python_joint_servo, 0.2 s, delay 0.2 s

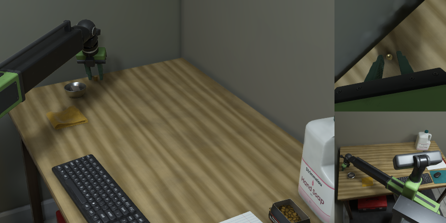R joints -84 377 7 -68 -17, 114 992 23, -7 39 -92, 98 18 1, 35. Torso joints 434. Camera 886 -944 948, -21 86 -47, 97 23 -1
arm.servo_j([-1.467, 0.377, 0.127, -1.178, -0.305])
arm.gripper.move(0.035)
torso.move(0.434)

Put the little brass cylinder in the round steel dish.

arm.servo_j([-1.469, 0.377, 0.130, -1.175, -0.294])
arm.gripper.move(0.009)
